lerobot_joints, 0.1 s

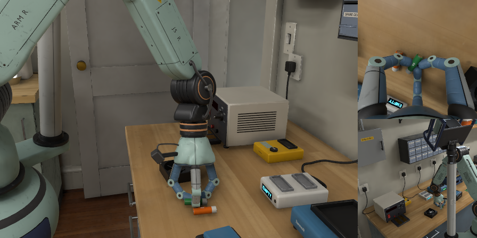R joints -46 27 120 -36 35 -48, 305 258 -1, 14 -19 -97, -56 80 -24, 12, tips 0 -20 132, 9 6 130, -9 5 130. Torso joints 254. Camera 642 -308 417, -53 79 -32, 83 55 0
{"j1.pos": -46.0, "j2.pos": 26.6, "j3.pos": 119.7, "j4.pos": -36.4, "j5.pos": 35.3, "j6.pos": -47.8, "grip.pos": 8, "thumb_x.pos": 0.0, "thumb_y.pos": -20.1, "thumb_z.pos": 132.1, "index_x.pos": 9.5, "index_y.pos": 5.9, "index_z.pos": 130.0, "middle_x.pos": -8.7, "middle_y.pos": 5.5, "middle_z.pos": 130.3, "t1.pos": 254.3}

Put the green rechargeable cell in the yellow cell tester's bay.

{"j1.pos": -46.0, "j2.pos": 26.8, "j3.pos": 119.6, "j4.pos": -36.6, "j5.pos": 35.3, "j6.pos": -47.6, "grip.pos": 0, "thumb_x.pos": 0.0, "thumb_y.pos": -16.5, "thumb_z.pos": 130.5, "index_x.pos": 7.5, "index_y.pos": 3.9, "index_z.pos": 130.0, "middle_x.pos": -7.4, "middle_y.pos": 4.1, "middle_z.pos": 129.1, "t1.pos": 254.2}
